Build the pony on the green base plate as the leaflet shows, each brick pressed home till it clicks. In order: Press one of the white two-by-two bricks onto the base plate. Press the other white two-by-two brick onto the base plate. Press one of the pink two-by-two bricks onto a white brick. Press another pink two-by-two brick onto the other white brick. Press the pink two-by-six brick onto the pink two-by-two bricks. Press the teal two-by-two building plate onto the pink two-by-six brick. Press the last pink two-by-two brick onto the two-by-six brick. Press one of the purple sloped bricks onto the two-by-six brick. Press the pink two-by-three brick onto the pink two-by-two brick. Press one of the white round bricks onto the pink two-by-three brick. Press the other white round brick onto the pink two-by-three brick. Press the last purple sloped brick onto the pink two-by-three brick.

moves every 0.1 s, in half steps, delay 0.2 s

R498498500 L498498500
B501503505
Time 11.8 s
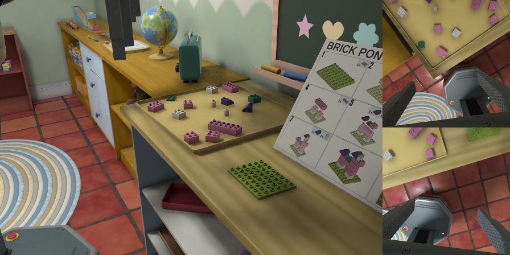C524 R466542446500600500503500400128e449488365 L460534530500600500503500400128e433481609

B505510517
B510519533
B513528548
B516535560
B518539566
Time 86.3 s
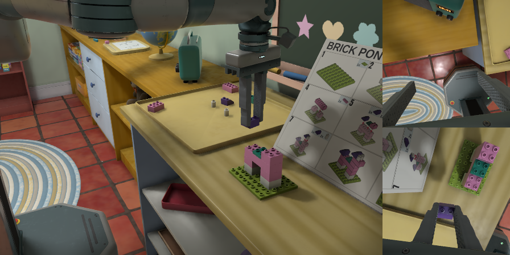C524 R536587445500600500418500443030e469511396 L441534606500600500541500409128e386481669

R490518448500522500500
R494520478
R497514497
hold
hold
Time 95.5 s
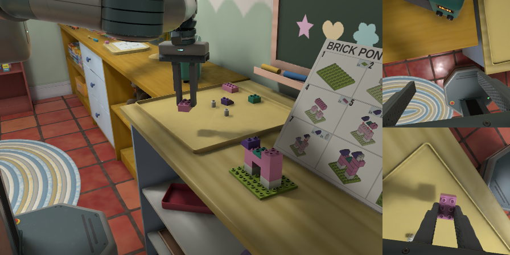C524 R500589485500600501404499527030e475514404 L441534606500600500541500409128e386481669

R567476381498468499500e453478443
R566476383498468499500
R568474383499470497500
R567474385499470497500
R566474383499470497500
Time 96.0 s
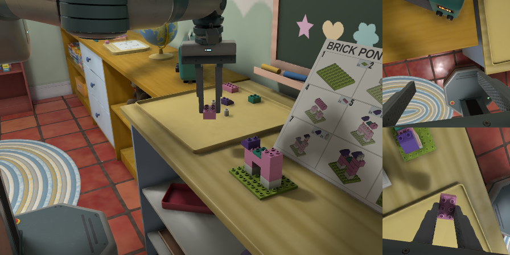C524 R515585459499600500400499503030e464510391 L441534606500600500541500409128e386481669

R566476383498470499500
R566476383498470499500
R568478383498470499500
R566486383498468499500
R565498386498468499500e509498508
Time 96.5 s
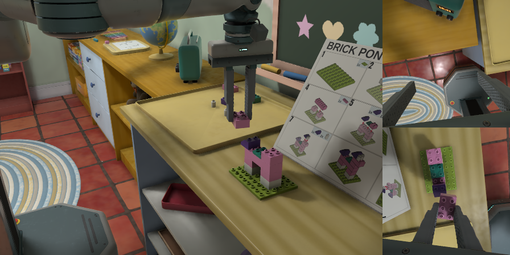C524 R530580432499600501402500481030e459509386 L441534606500600500541500409128e386481669

R553518408499468497500e513498510
R537532435499472497500
R520536465497480497500
R507528488
R501516498
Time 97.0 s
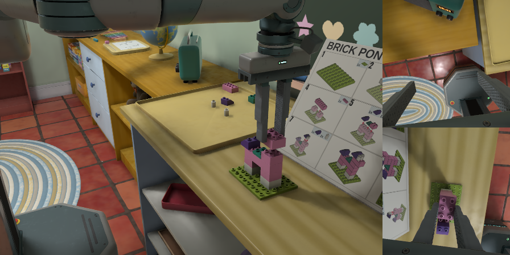C524 R541583414500600501408500461030e460509387 L441534606500600500541500409128e386481669

hold
R497500501500500500500
hold
hold
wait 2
R497494503
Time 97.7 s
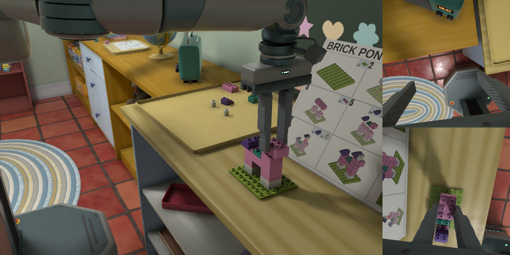C524 R542587413500600500409500458030e461510387 L441534606500600500541500409128e386481669

hold
R498494504
hold
hold
R497506501
R497514501
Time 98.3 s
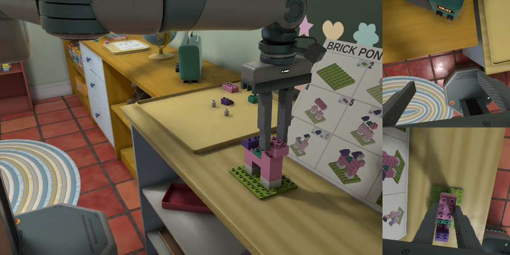C524 R542586413500600500409500458030e461510387 L441534606500600500541500409128e386481669

R497520501
R497522501
R498520499
R498518499
hold
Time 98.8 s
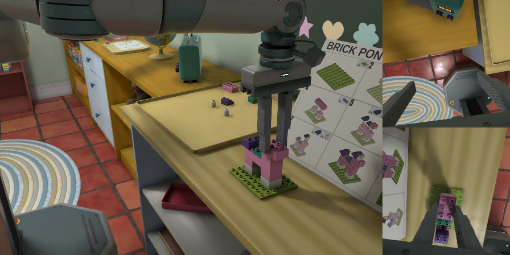C524 R542588413501600500409500458030e461510387 L440534606500600500541500409128e386481669

hold
R498510499
R498504499500500500513
R498502499
hold
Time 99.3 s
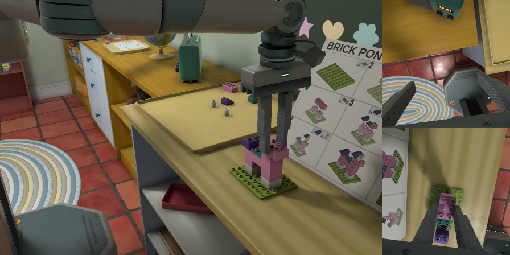C524 R542588413500600500409500458044e461510388 L440535606500600500541500409128e386481669

hold
R495488502
R496466505
R497442512
R493426541
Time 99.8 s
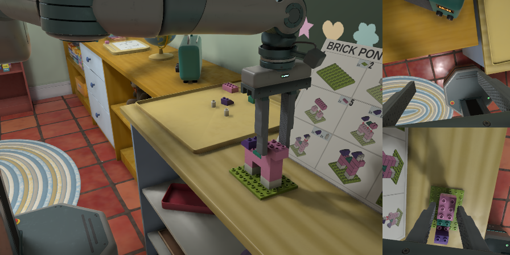C524 R542587414500600500409500458043e461510387 L440534606500600500541500409128e385481669

R486428572500502500484
R481452603500504500500
R481480620
R479508628499504502500
R479522628499504502500
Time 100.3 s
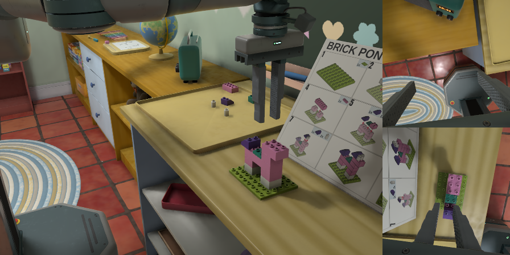C524 R540575430501600500408501460027e464508390 L440534606500600500541500409128e386481669

R477528628502504501500e543508547
R477528628502504501500e543510551
R477528628502504501500e545510557
R477530628500504500500e548516565
R478530626500504500500e549514569
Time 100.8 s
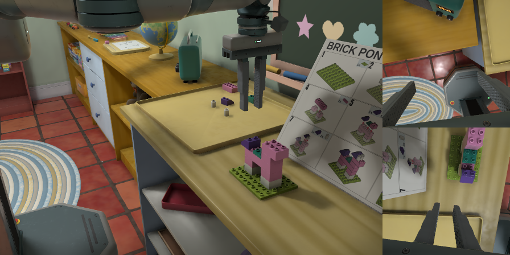C524 R535581458500600500407500463027e473510400 L441534606500600500541500409128e386481669

R480530626500504500500
R480530626503504499500
R477530628503504499500
R478530626500504500500
R479532624500504500500
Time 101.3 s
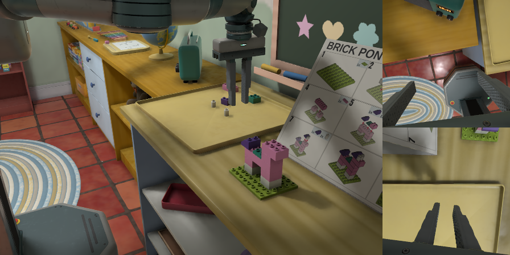C524 R531589486500600500406500466027e483513416 L441534606500600500541500409128e386481669

R481536618500504500500
R482538606503504499500
R486536583503504499500
R490534554501504498500
R493524527
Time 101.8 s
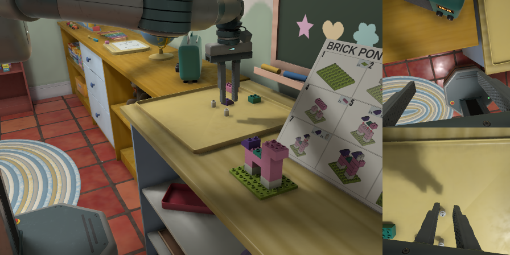C524 R527597511500600500405500469027e490519435 L441534606500600500541500409128e386481669

hold
hold
hold
hold
hold
hold
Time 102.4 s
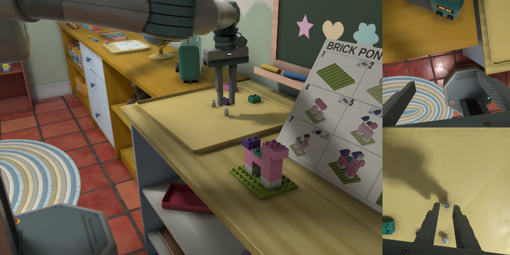C524 R527600515500600500405500470027e491521438 L440534606500600500541500409128e386481669

R499498497
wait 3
R500518500
R499536502
R497542501
R498532499e502512512
